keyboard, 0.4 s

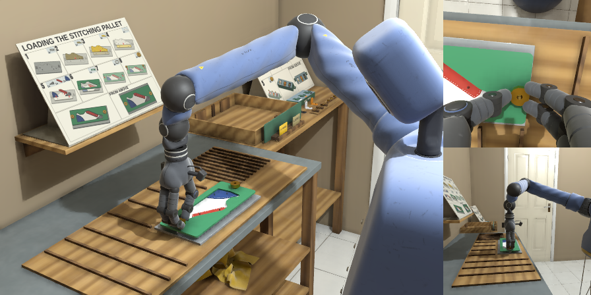R -136 764 1321, 0 100 0, -54 0 -84, 17, tips 0 -20 176, 15 20 178, -15 20 178. Base. Camera 826, -1 39 92, 100 3 0

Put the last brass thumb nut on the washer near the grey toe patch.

> d1 s2 e40 x15
